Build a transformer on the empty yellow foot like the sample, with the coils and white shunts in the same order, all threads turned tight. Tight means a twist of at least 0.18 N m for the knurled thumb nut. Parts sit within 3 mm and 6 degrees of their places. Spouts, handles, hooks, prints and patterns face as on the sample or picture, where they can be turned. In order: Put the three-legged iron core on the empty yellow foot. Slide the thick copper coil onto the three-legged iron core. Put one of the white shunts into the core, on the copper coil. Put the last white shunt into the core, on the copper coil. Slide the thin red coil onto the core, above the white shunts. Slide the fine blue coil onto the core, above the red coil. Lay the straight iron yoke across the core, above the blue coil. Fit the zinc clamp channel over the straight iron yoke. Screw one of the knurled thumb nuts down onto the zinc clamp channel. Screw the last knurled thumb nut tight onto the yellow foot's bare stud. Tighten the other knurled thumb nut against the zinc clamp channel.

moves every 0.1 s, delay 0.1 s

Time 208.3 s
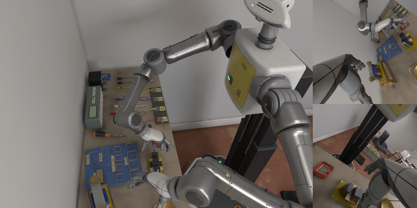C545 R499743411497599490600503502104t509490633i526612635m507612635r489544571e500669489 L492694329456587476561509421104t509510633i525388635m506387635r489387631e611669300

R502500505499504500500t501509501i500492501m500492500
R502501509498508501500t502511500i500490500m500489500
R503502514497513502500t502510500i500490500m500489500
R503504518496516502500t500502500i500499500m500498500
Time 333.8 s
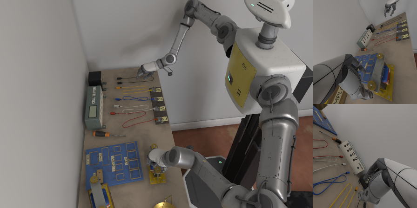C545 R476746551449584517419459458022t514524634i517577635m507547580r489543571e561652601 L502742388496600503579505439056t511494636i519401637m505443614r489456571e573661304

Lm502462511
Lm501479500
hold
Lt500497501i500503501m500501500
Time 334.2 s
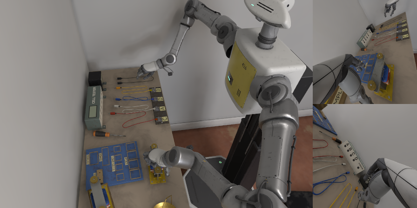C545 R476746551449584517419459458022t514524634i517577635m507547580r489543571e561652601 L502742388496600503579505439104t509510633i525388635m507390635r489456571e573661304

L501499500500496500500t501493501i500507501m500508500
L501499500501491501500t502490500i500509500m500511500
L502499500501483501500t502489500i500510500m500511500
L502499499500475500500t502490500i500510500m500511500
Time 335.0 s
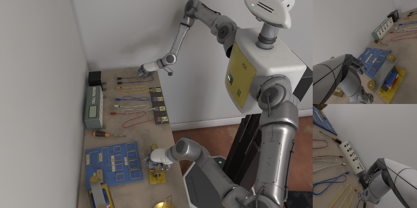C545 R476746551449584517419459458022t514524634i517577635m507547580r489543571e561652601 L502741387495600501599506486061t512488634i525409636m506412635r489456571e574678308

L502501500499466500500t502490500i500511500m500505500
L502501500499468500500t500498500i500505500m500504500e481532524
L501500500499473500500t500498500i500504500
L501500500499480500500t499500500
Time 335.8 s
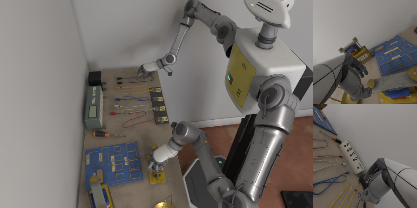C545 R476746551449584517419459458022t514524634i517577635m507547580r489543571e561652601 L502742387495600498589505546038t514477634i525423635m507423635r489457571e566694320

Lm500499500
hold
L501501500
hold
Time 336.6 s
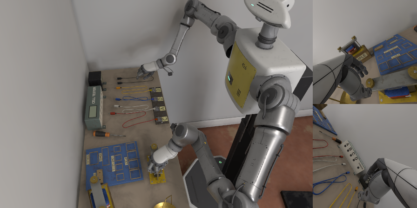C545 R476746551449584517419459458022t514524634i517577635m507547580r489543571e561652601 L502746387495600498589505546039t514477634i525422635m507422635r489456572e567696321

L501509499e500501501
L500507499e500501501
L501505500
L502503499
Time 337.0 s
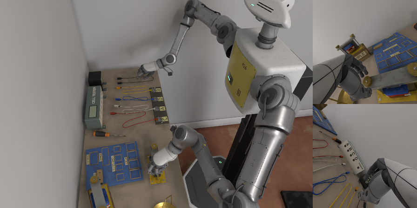C545 R476746551449584517419459458022t514524634i517577635m507547580r489543571e561652601 L502750387495600498589505546039t514477634i525422635m507422635r489456572e568696321

L502502499
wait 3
Lt500501500i500499500m500499500
L501499499
hold
hold
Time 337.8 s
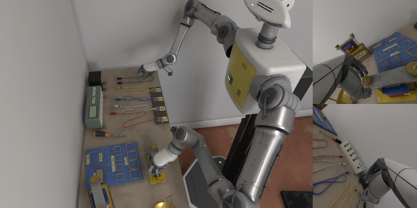C545 R476746551449584517419459458022t514524634i517577635m507547580r489543571e561652601 L502750387495600498589505546041t514478634i525421635m507421635r489456572e568697321

Lt500498500i500502500m500502500
Lt501496500i500504500m500505500
Li500504500
Lt501496500i500504500m500505500
Li500504500m500505500
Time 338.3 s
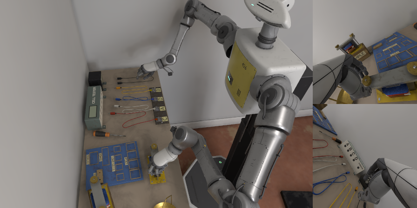C545 R476746551449584517419459458022t514524634i517577635m507547580r489543571e561652601 L502750387495600498589505546032t515474634i525426635m507426635r489456572e568697321

Lt500497500i500504500m500505500
Lt500497500i500504500m500505500
Lt500497500i500505500m500499500
Lt500497501i500499500m500499500
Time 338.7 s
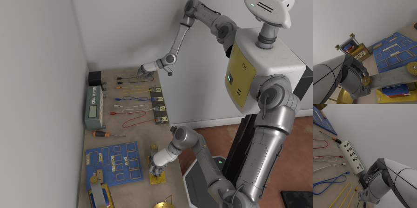C545 R476746551449584517419459458022t514524634i517577635m507547580r489543571e561652601 L502750387495600498589505546025t515471634i525430636m507430636r489456572e568696321

Lt501497501
Lt500497499i500503499m500502499
Lt501486496i499511498m500508497r500500497
Lt502475491i498516496m499514495
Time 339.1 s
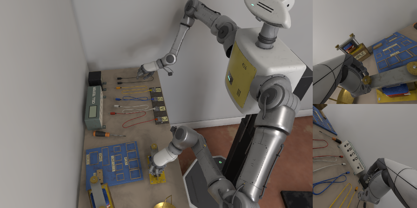C545 R476746551449584517419459458022t514524634i517577635m507547580r489543571e561652601 L502750387495600498589505546022t515468634i526430635m507429635r489456571e568696321

Lt503471489i498517495m499515494r500500497
Lt503469487i498518494m499515494r500500497
Lt503468487m500515494r500500497
Lt503469487i497518494r500500497
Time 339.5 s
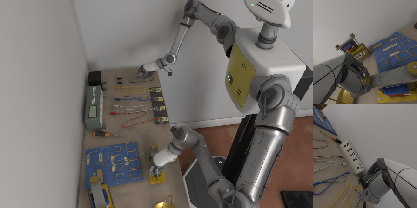C545 R476746551449584517419459458022t514524634i517577635m507547580r489543571e561652601 L502750387495600498589505546019t516467634i527431636m507431635r489456567e568696321

Lt503470488r500499497
Lt504466485i496520493m499517493r500499497
L501499500500501500500t505460481i495523491m498520491r500499497
L501499500500505500500t505460481r500499497
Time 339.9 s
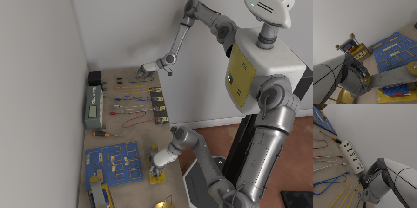C545 R476746551449584517419459458022t514524634i517577635m507547580r489543571e561652601 L502750387495600497589505545019t516467634i526431636m507432635r489455563e568696321

L501499500500510500500t504462482m499518491
L501499500500515500500t503469487i498519493m500514494r500499498
L501499499500518500500t502472489i499518494m500512495r500499499
L501499499501520500500t502472489e507479485
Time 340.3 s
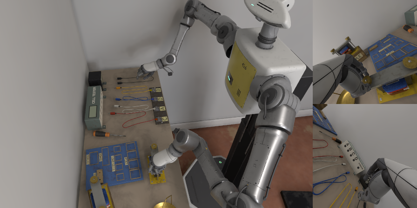C545 R476746551449584517419459458022t514524634i517577635m507547580r489543571e561652601 L502750387495600498596505527019t516467634i526431636m506432635r489454560e570691316

L501499500501520500500t502472489
L501499500501520501500t502471488i497517494
L501499500501518501500t502471489
L501499500500513500500t502471489
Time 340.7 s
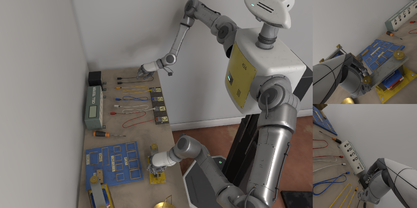C545 R476746551449584517419459458022t514524634i517577635m507547580r489543571e561652601 L502750387494600500600506499019t516467634i526431636m506432635r489454560e574684311

L501499500500509500500t502471489
L501499500500507500500t502469487i497518493m500513494
L501499500501506500500t503465485i497520493m500515493e499491497
L501499500501506500500t504462482i497522491m500517492
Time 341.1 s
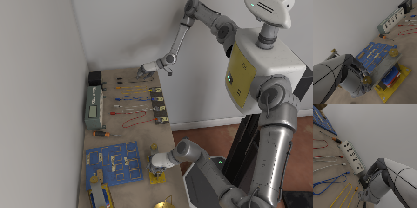C545 R476746551449584517419459458022t514524634i517577635m507547580r489543571e561652601 L502750387494600501599506488019t516467634i526431635m506433635r489454560e574680309

L501499500500509500500t504460481i497523491m500518492
L501499500500514500500t504460481i496523491
L501499500500518500500t504460481
L501499500500520500500t504462482m499517492
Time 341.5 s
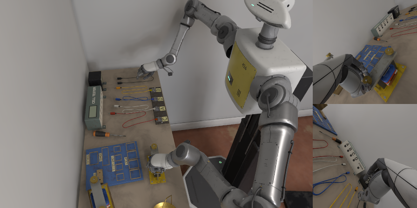C545 R476746551449584517419459458022t514524634i517577635m507547580r489543571e561652601 L502750387495600501595505469019t516467634i526431635m507433635r489454560e575675307

L501499500500520500500t502469487i497518493m499513494
L501499500501520500500t502472489i497517494m499512495
L501499500501518500500t502467486i497519493m500513494
L501499500500512500500t503464484i497522492m500515493
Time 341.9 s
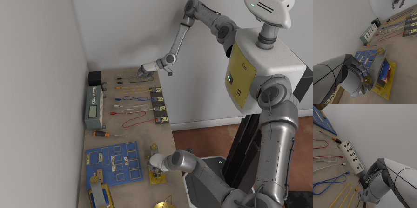C545 R476746551449584517419459458022t514524634i517577635m507547580r489543571e561652601 L502750387495600503583506444019t516467634i525431635m506433635r489454560e573667305

L501499500500508500500t504460481i497524491m500517492
L501499500500507500500t504460481
L502499500500507500500t504460481
L502499501500507500500t504460481
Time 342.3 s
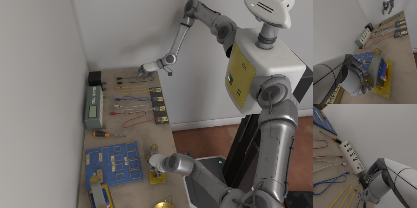C545 R476746551449584517419459458022t514524634i517577635m507547580r489543571e561652601 L502750387496600504576506435018t516467634i527432636m507433635r489454560e572663305

L502499501500509500500t504460481
L502499501500514500500t504460481
L502500501500518500500t504460481
L502500501500520499500t504460481
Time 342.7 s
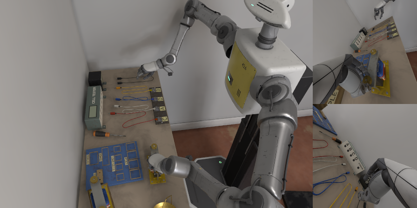C545 R476746551449584518419459458022t514524634i517577635m507547580r489543571e561652601 L502750387496600504563506422018t516467634i527432636m507433635r489454560e566656306

L502499501500520499500t504460480
L502499501500520500500t504460480
L502499501500521500500t504460480
L502499501500521500500t504460481e455461533
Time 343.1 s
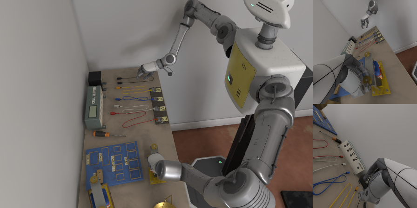C545 R476746551449584518419460458022t514524634i517577635m507547580r489543571e561652601 L501750387497600506538507408018t516467634i527432636m507433635r489454560e553641313

L501499501499521499500t504461481i495524490
L502499501499521499500t504461481e463476534
L502499501499521500500t504460481
L502499501499521500500t504460481i494524490m499515493e476494525
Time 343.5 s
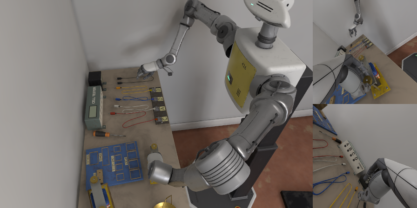C545 R476746551449584517419459458022t514524634i517577635m507547580r489543571e561652601 L501750387499600506510506401018t516467634i528432636m507434635r489454560e539631325

L503499500500521499500t504460481e481500520
L503499500500521499500t504460481e484503517
L502499500500521499500t504461481e486505515
L502499500499521500500t504460481e488509512
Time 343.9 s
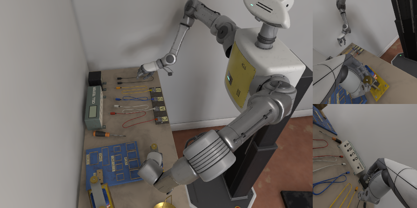C545 R476746551449584517419460458022t514524634i517577635m507547580r489543571e561652601 L501750387501600506481506402018t516467634i526431636m507434635r489454560e533631331

L503499500499521500500t504461481e490511510
L503499500500521500500t504460481e491512509
L503499500500519500500t504460481e492514508
L503499499500515500500t504460481e494511506
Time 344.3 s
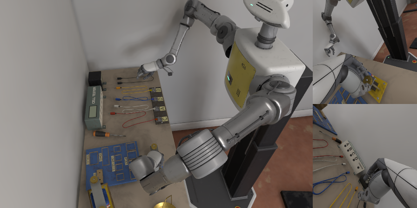C545 R476746551449584517419459458022t514524634i517577635m507547580r489543571e561652601 L501750387502600505455505411018t516467634i526431636m507434635r489454560e531635334

L503499499500511500500t504460481e496509504
Lt504461481m499514493
Lt504460481
Lt504461481
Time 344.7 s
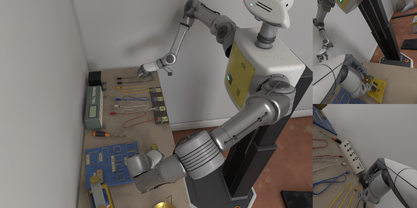C545 R476746551449584517419459458022t514524634i517577635m507547580r489543571e561652601 L501750387503600505447505415018t516467634i525431636m507434635r489454560e530637334

Lt504461481
L503499499500502500500t502475491i498516495m500509497
L504499498t500496499i500503499m500502499e499504501
L504499498500502500500t500501500i500499500m500499500e501507498
Le501505498
Li500499500m500499500
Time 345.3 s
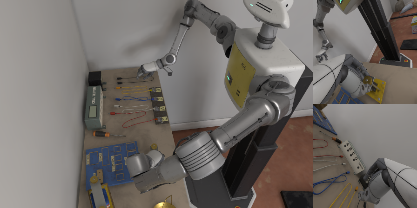C545 R476746551449584517419459458022t514524634i517577635m507547580r489543571e561651601 L501750387503600504446505416022t515469634i526429636m507433635r489454560e531638333

Lt500500499i500499500m500499500
Lt500503499i500496499m501496499
L502500499500499500500t499506500i500494500m501491500r500502504
L502500499500495500500t498509501i500492500m501487500r500503507e504505495
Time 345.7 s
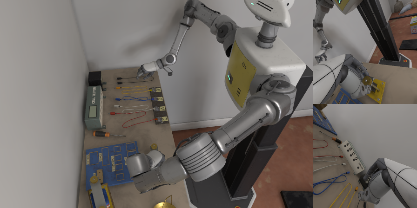C545 R476746551449584517419459458022t514524634i517577635m507547580r489543571e561652601 L502750387503600504445505417027t515471633i526427635m507429635r489454560e531638333

L501499499500490500500t499506501i500495500m500491500r500502508e511509486
L501499499500485501500m500497500r500501506e516513482
L501499499501482501500r500500504
L502500499501480500500
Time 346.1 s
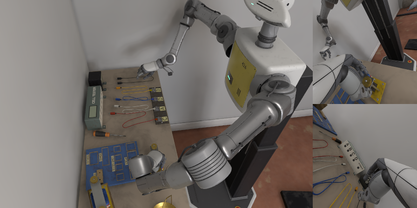C545 R476746551449584517419459458022t514524634i517577635m507547580r489543571e561652601 L502750387502600504459505409042t514478634i526420636m507419635r489457569e537641326

L501498499500480500500
L501499499500480500500r500500501
L501500499500480501500
L502500499501480501500
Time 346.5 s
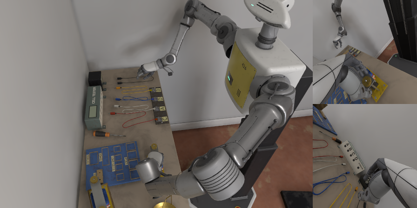C545 R476746551449584517419459458022t514524634i517577635m507547580r489543571e561652601 L502750387501600505487505401042t514478634i526420636m507420635r489457571e543641321

L502499499501481501500
L502499499500481500500
L502499499500482500500
L502499499500485501500
